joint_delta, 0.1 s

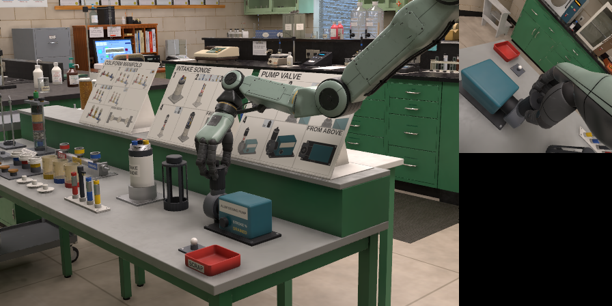R joints 2 41 57 37 -98 -87, 700 100 157, 1 -1 -100, -2 100 -1, 35, tips 20 28 149, 32 82 150, 8 83 150, -13 52 68. Torso joints 738. Base. Camera -403 1423 578, 61 -76 -21, -78 -62 -2

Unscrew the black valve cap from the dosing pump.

R494566372491476374485t501531491i497485496m500485494r500500500 B500500500
